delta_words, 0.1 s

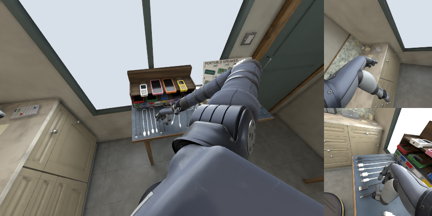R -2 647 412, -22 91 -36, -89 -4 45, 7, tips 18 31 106, 18 64 108, 6 43 75, -10 40 66, -21 39 59. L -479 234 214, 0 100 0, 79 0 -61, 96, tips 15 12 123, 21 -106 124, 4 -106 125, -13 -107 122, -28 -104 102. Base. Head -53 50. Camera 689, 0 76 65, 100 0 0

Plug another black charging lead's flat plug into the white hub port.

R left 1 down 4 near 8 ccw 9 open 1i500500500m500500500l500500500 L left 1 B500500500
